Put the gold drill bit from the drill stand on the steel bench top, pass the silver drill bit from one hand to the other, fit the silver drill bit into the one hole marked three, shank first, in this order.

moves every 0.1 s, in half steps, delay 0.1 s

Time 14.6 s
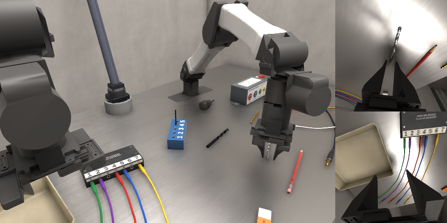C527 R450570331498600503580499560075 L556594374495598481589496455012

hold
hold
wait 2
L498494503502500504500
L500464503502494504500
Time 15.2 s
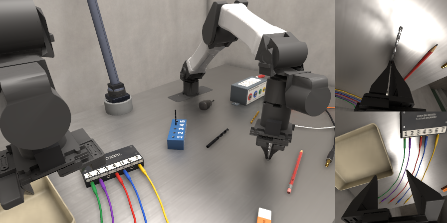C527 R450570331498600503580499560075 L557594375495598481589496455005

L488450503503484512500
R500500503498498499500 L476452499501474518500
R512496517495486494500 L469456504500468523500
R521492531490474490495 L467458510499466524500
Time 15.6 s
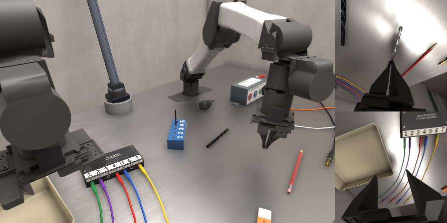C527 R451570331499600503579499561075 L553586375489598482593504464005

R533488546485464486500 L465472516503466525500
R538486549483460482496 L463480519507466528500
R538488549483458482500 L460480520509466527500
R538490549482458484500 L459476517509464527500
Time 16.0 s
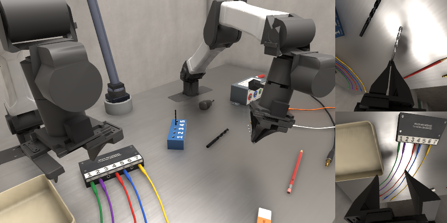C527 R457568340509599494562499579067 L546584378475595483597523488005

R538492546484460485500 L459474517511466526500
R534492544483460487495 L459476517511466526500
R533492543483460487500 L459480517511466526500
R534492544481458485500 L458480516513466525500
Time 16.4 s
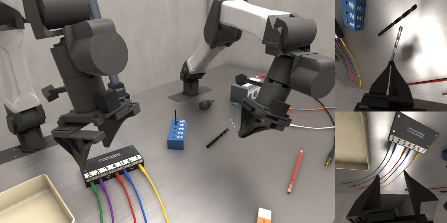C527 R464568348520597487540504591062 L538581381464592484592538511005

R536492545482458484500 L460478512512468524500
R536492548482460484495 L464478510512468524500
R536492548481460485500 L465478513512468524500
R536492548481460485500 L466478512513468525500
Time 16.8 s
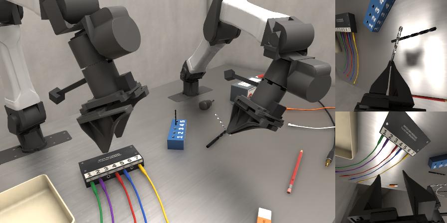C527 R471567356533593484517511598057 L531580383454587485581549533005

R536494548483458487500 L465478513515468527500
R536494548484460485495 L464478510516468525500
R538494549482460484500 L459478511517470523500
R536492548482460484500 L456478512517472523500
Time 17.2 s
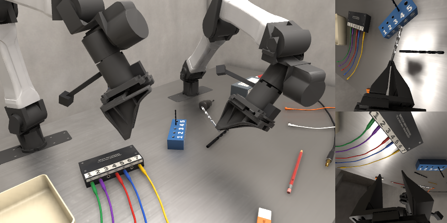C527 R478566364544589485496519598052 L525578385445582485567554551005

R536492548482458484500 L456480512519472525500
R536492548484458485495 L456480512519472525500
R537492551484458485500 L459480511519472525500
R535492552484460485500 L459480511521474526500
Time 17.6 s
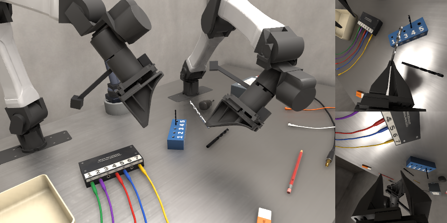C527 R486565374556582490471531590047 L517577388435574485545554571005

R533492553482460484500 L457478513522474524500
R534490551485458483495 L457478513522474524500
R534490551485458483500 L459478514522474524500
R534492548484458485500 L459480514523476525500
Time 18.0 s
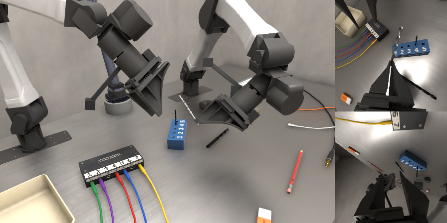C527 R492563382566575497453543577042 L511575390427567485525546585005

R531500549484460488500 L460480512525478524500
R529506545486464489500 L461482511521480521500
R521508531490476493500 L474484508512488514500
R511510519497488498497 L485486503504494508500
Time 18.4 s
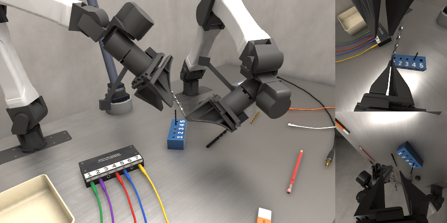C527 R498563389571570505442554561042 L505574393421560485509535593005

hold
R500512507500496503500
hold
hold
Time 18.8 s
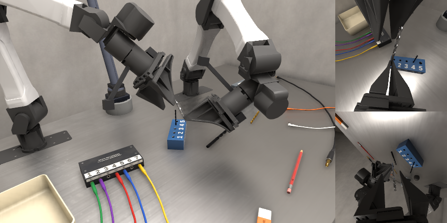C527 R498563390571570505442554561040 L505574392421559485508534594005

hold
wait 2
R509518517504494501491
R521522529507494498483
R533518533506496495500
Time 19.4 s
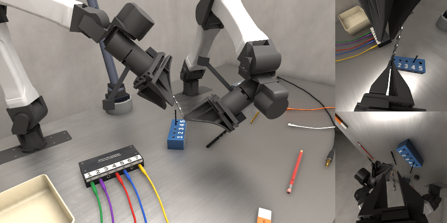C527 R499563391572570507442554561023 L505574392421559485508534594005

R534508531504498495500
R524504521
hold
hold
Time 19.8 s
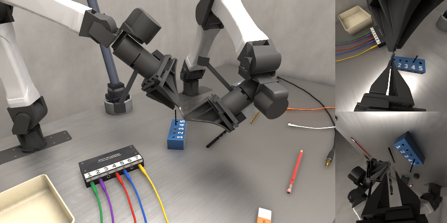C527 R503566395572569509442554561022 L505574392421559485508534594005

hold
R510490503501502496478
hold
L494486501
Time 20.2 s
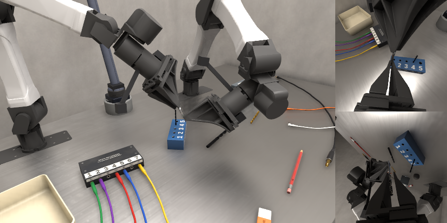C527 R504565395573568508443555561005 L504574393421559485508534594005

hold
hold
hold
L494486501498498503521
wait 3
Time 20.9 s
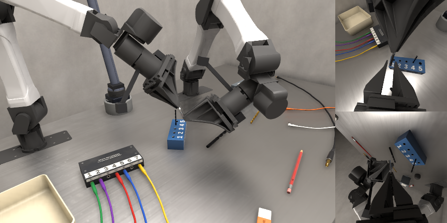C527 R504565395573568508443555561005 L504574393421559485508534594026

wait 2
L517484501499500502500
R505498506502498501500 L538478504498500499500
R502504501504492508500 L564460509493502490500
R500512497507486518500 L581452516486502479500
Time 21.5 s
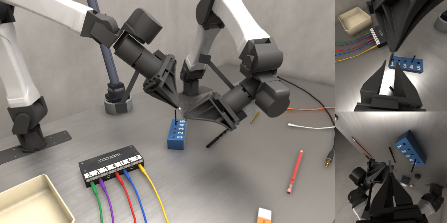C527 R504565395573568508442554561005 L508571394421559485508535593026

R498518496509480524500 L582460525483504472500
R499518492510476530500 L574472529480506467500
R496518492510474533500 L567480531480508464500
R496514495510474533500 L562484530480506464500
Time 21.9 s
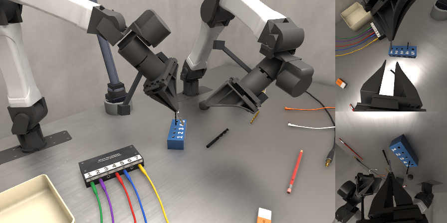C527 R503569394558579521426539555005 L522566398431570481517541590026

R496514499513472533500 L554484529484506468500
R498512503513472533500 L545488524487504475500
R498506516513472533500 L527494518492502484500
R498494532511472531500 L514498511
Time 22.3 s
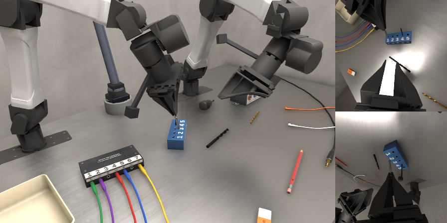C527 R501572395535587535411518542005 L531564402444579476527545585026

R500480546509478527500
R501472558509484522500
R500490553
R498512532503494502500
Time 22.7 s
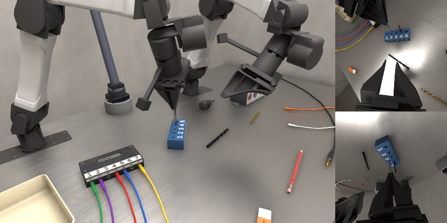C527 R501568402516589543405502531005 L532564403444580476528545585026

R497518513503498500500
hold
hold
hold
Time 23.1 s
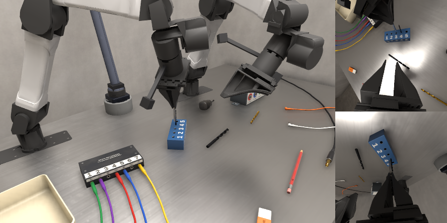C527 R501570404515589544405501530005 L532564403444580476528545585026

R497506500503502500500
R498512493
R498514496503502500500
R501508496
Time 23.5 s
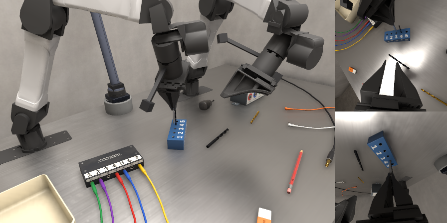C527 R501573404515589544405500531005 L532564403444580476528545585026

R501506496
R500504497
hold
R500500500
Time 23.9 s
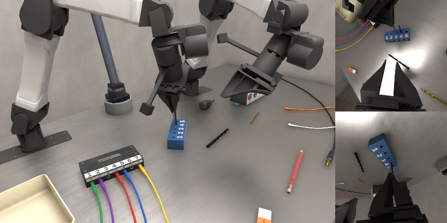C527 R501574403515589544405501531005 L532564403444580476528545585026

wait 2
R500502500
R501504498
R500506500
R500506500
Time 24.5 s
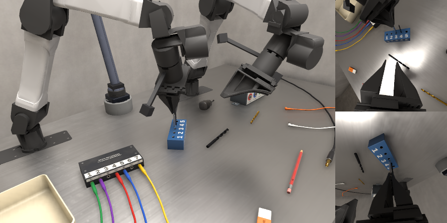C527 R501574403515589544405501531005 L532564403444580476528545585026

R500510500
R500510500
R500510500
R497510500
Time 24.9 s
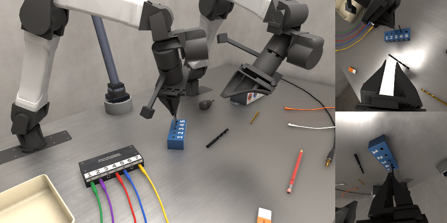C527 R501576403516589544405501531005 L532564403444580476528545585026

R497508500
hold
hold
hold
R496512499503500502500
